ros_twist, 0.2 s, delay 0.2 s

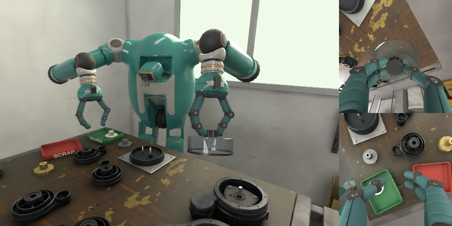R 461 -157 86, 24 22 -95, 69 -72 1, 37, tips 0 -28 145, 12 27 146, -12 27 146. L 619 259 146, 35 2 -94, -30 95 -9, 29, tips 0 24 145, 12 -23 146, -12 -22 146. Base. Camera 1113 226 325, -95 -15 -27, -15 99 1

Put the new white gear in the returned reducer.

right_twist: {linear: {x: -0.099, y: 0.031, z: -0.053}, angular: {x: 0.00, y: -0.02, z: 0.24}}
right_gripper: {position: 0.037}
right_thumb: {thumb_x: 0.000, thumb_y: 0.000, thumb_z: 0.000}
right_index: {index_x: 0.000, index_y: 0.000, index_z: 0.000}
right_middle: {middle_x: 0.000, middle_y: 0.000, middle_z: 0.000}
left_twist: {linear: {x: 0.000, y: 0.000, z: 0.000}, angular: {x: 0.00, y: 0.00, z: 0.00}}
left_gripper: {position: 0.015}
left_thumb: {thumb_x: 0.000, thumb_y: 0.000, thumb_z: 0.000}
left_index: {index_x: 0.000, index_y: 0.000, index_z: 0.000}
left_middle: {middle_x: 0.000, middle_y: 0.000, middle_z: 0.000}
cmd_vel: {linear: {x: 0.000, y: 0.000}, angular: {z: 0.00}}
